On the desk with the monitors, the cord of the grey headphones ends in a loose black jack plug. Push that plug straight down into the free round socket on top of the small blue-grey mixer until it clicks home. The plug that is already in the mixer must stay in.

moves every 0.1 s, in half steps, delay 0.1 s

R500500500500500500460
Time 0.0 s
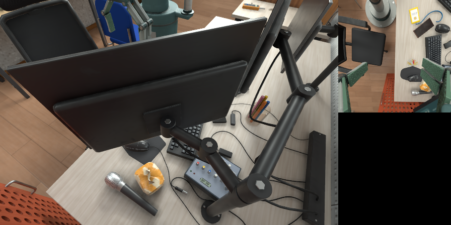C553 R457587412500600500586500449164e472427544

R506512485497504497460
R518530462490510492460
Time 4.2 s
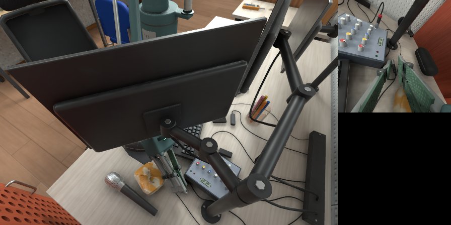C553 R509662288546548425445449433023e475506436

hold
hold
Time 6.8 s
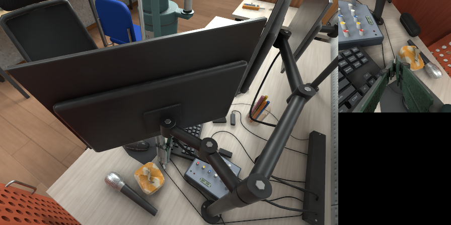C553 R495662313496563422417455468009e489488448

hold
R497504501503502499514
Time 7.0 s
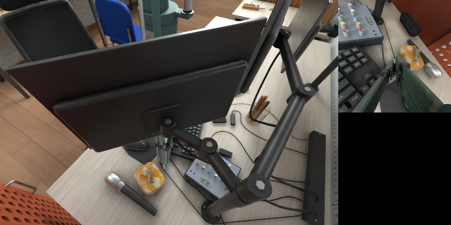C553 R495662314496563423416455468009e489487448

R497502501
R497500501
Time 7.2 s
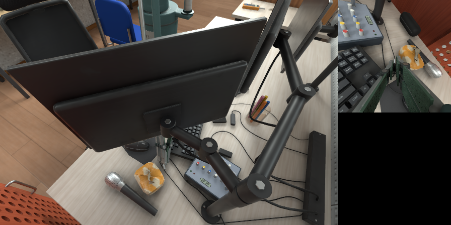C553 R495662314496563423416456468009e489487448

R497498501
R497490503
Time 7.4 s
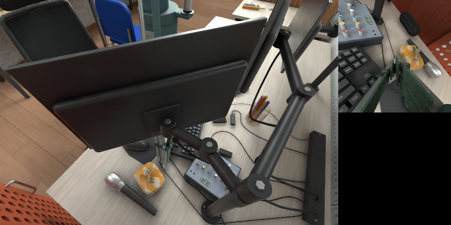C553 R495662314496564423416456468009e489487448

R496482505501498503500
R495476507503486514500
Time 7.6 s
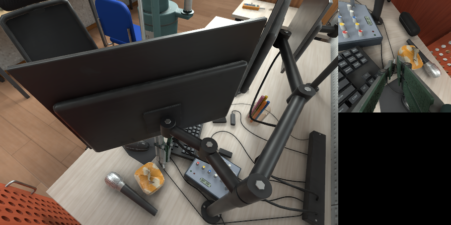C553 R494661314496564423416456468022e488486449

R495474507503470525500
R496478505503458534500
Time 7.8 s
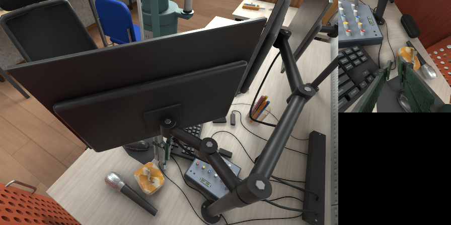C553 R494658315497565424422451461023e488484450

R494482504504452538500
R496486505505448541500
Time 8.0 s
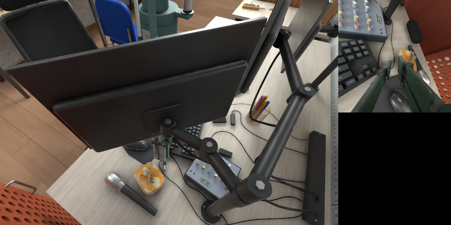C553 R493655315501566425438441448023e486481452

R494490504504444543500
R495494502502442542500
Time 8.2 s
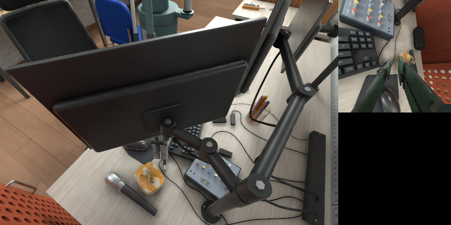C553 R493654316505568427461434436023e483479454

R494498504501442539500
R497502503501442539500
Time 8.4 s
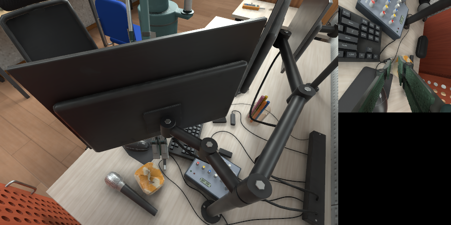C553 R492653316510570429487430430023e481478455

R495502502499440540500
R495502502497438540500
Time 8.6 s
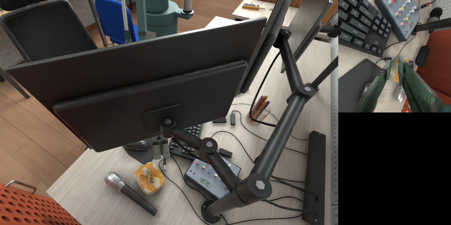C553 R492654316515572432514430430023e478477455

R495504502495436539500
R496506500496434537500
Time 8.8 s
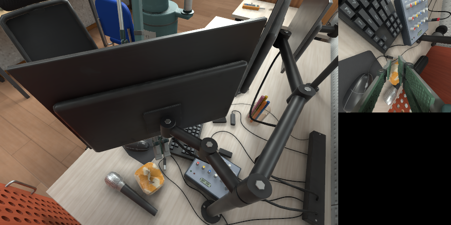C553 R491654317520574435541434437023e476477455

R496506500494434536500
R496506498492434536500
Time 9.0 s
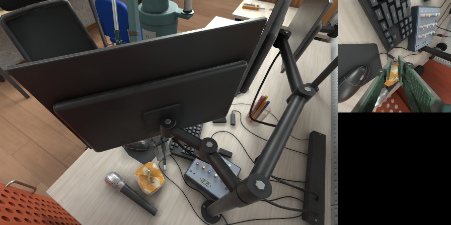C553 R491655317525576439565440452023e474478454

R495508496491438533500
R495512496490442529500
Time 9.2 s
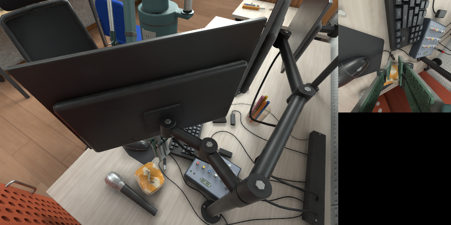C553 R490655316529577444582449473023e471478454

R497512497492448525500
R496510494494454521500
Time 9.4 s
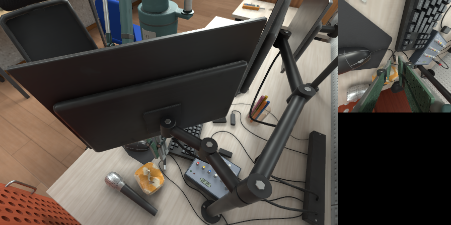C553 R490657316533578447590458493023e470480453

R496510494494460519500
R495508496495472513500
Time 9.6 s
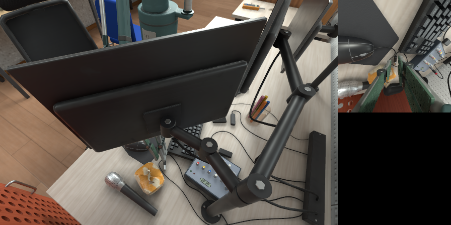C553 R490658315535580451593465510023e468482451

hold
R500500500500498500500
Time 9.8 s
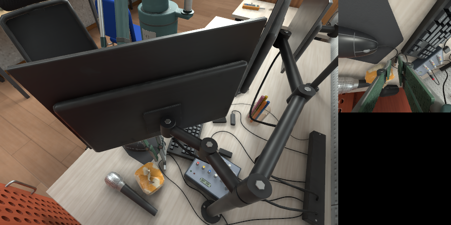C553 R489658315536581453593469519023e468483450

hold
hold
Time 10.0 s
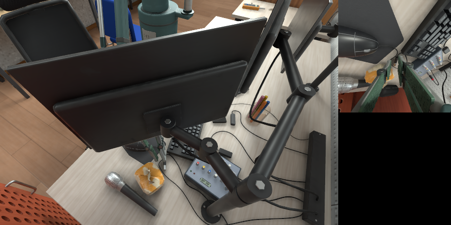C553 R489658315536581453593469519023e467483450

R512504498502518501497
R522508494506532502500
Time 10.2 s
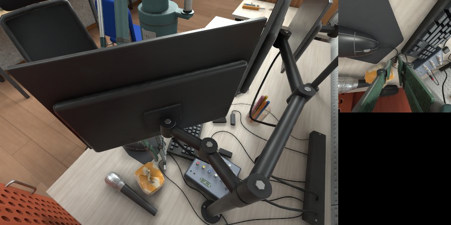C553 R489659315536581453593469518023e468483450

R520512493506526502500
R509516493506512502500
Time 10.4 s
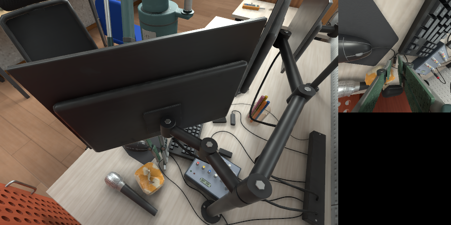C553 R492660314529582451595469505023e471483451

R504516495504504500500
R503510497503504499500
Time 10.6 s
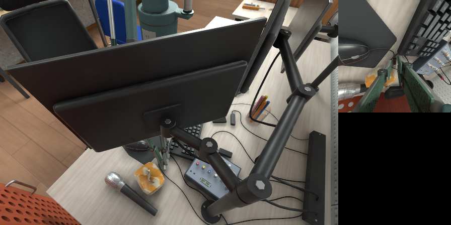C553 R493662313527583452595470501020e473483450

R501504498
hold
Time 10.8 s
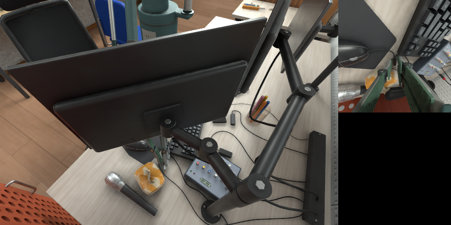C553 R493662313527583452595469500020e473484449

R501502498
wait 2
R500504500500500500480
R500506500
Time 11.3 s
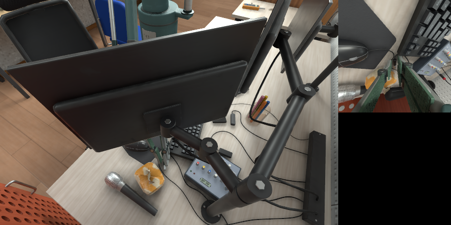C553 R493662313527584452595469500020e473484449

hold
R503506499
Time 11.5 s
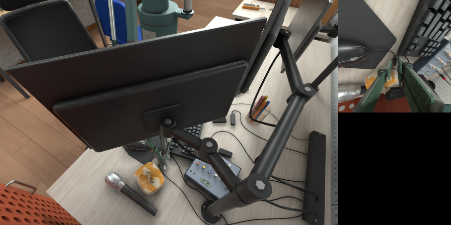C553 R493662313527583452595469500020e473484449

hold
hold
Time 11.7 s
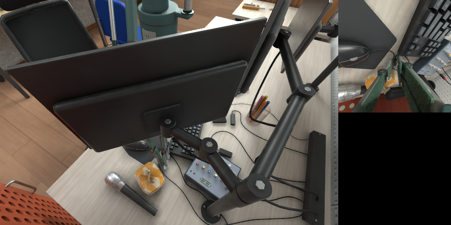C553 R493662313526583452595470500015e474484449

hold
hold
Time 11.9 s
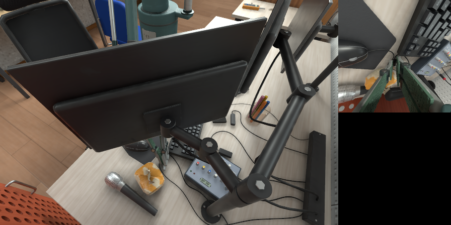C553 R493662313527583452595469500011e474484449

R500496500494500500500
R502488501486502503500
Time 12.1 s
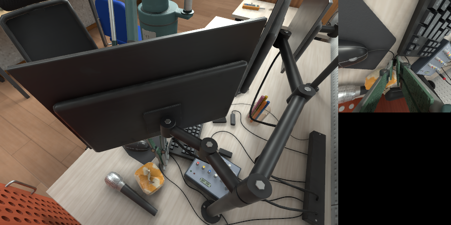C553 R493662313527583451595469500010e473485449

R506480502478494511500
R511478500474484522500
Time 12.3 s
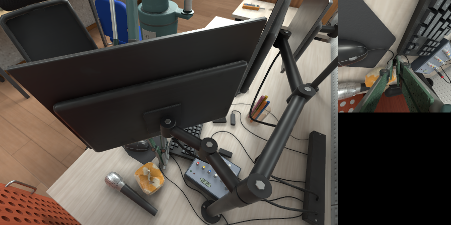C553 R493661313526580446596471502010e474483450

R515476495468478530500
R519474495463474537500
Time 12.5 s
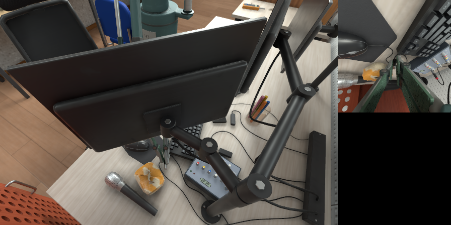C553 R495658313523576440597481512010e476482451

R525474497462470545500
R533474498461466553500
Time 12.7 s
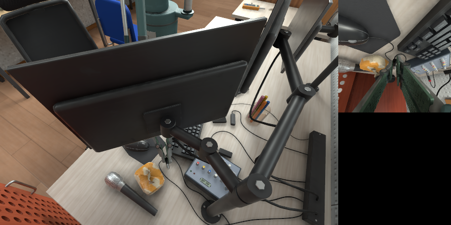C553 R497655313519570431597499525010e478481452

R536476497463464558500
R539480499467464560500
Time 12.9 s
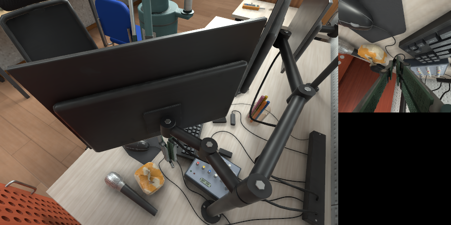C553 R501652312514563423590524536010e483480453

R543482500470464563500
R545484501472464564500
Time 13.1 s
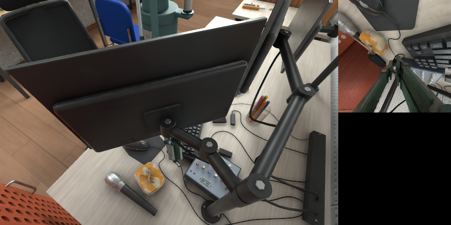C553 R506650312511556418575549544010e487481452

R545486501473466565500
R545488501475468566500
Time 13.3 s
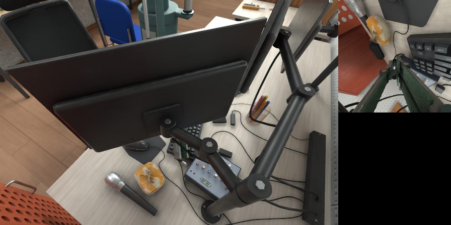C553 R510648312509550414554571546010e491482452

R549488503477468566500
R549488501478470569500
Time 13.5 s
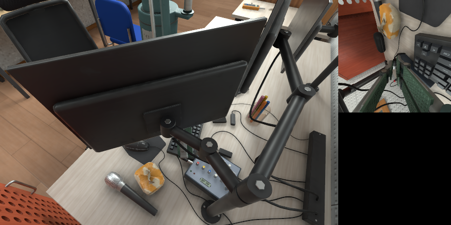C553 R516647313508544410527586544010e495484451

R549490503478470569500
R549492503478472569500
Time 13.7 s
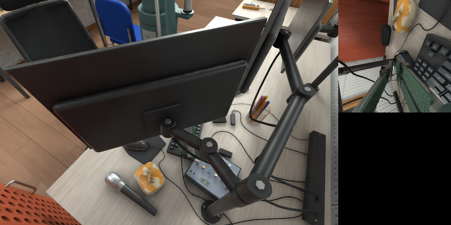C553 R521645313507538408497592538010e500486450

R551492502478472569500
R553494502480474570500
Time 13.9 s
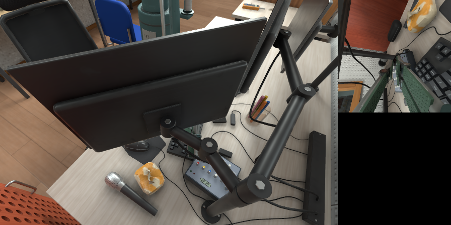C553 R527644313508533406468590529010e503489450

R552494504479474572500
R553496502479476572500
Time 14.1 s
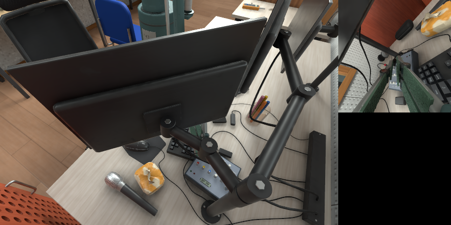C553 R533644314509528404442580518011e507491449

R554500500481478572500
R554500500481480572500
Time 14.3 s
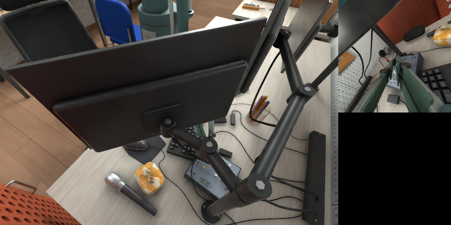C553 R539643314510523403421561506011e511494448

R555502497482480570500
R556504495484482571500
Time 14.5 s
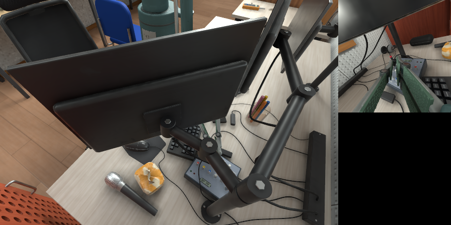C553 R545643314512519403407536496011e515497447

R554506490487484568500
R553508483494488558500
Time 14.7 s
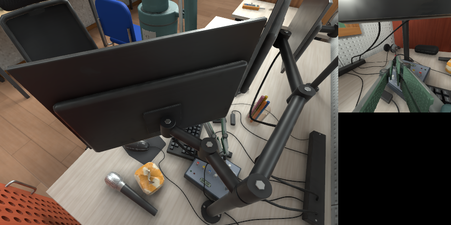C553 R551644313513517402401508488011e518499447

R541512467505496536500
R531512456519504512500
